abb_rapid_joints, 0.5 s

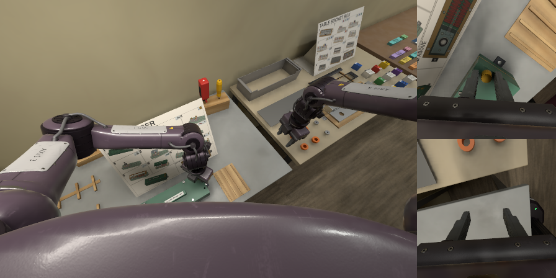R joints 90 50 -124 83 -56 4 13, 495 -341 122, 0 0 -100, -93 -37 0, 58. L joints 61 22 -100 100 -73 -31 134, 331 40 76, 0 0 -100, -51 -86 0, 28. Torso joints 925. Base. Head 0 60. Camera 123 -2 769, 50 0 -87, 0 -100 0
T_ROB_R: MoveAbsJ [89.9,50.1,-123.9,83.2,-56.2,3.7,12.8], vmax, fine, tool0;
T_ROB_R: g_MoveTo 57.9;
T_ROB_L: MoveAbsJ [60.5,22.4,-99.9,99.7,-72.6,-30.6,134.4], vmax, fine, tool0;
T_ROB_L: g_MoveTo 27.6;
Set_torso [925.2];
Set_base [0.0,0.0,0.0];
Set_head [0.0,60.1];

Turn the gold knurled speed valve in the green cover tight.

T_ROB_L: MoveAbsJ [60.4,22.4,-99.7,99.7,-72.9,-30.7,135.1], vmax, fine, tool0;
T_ROB_L: g_MoveTo 0.0;
Set_base [0.1,0.0,0.0];
Set_head [0.0,60.0];
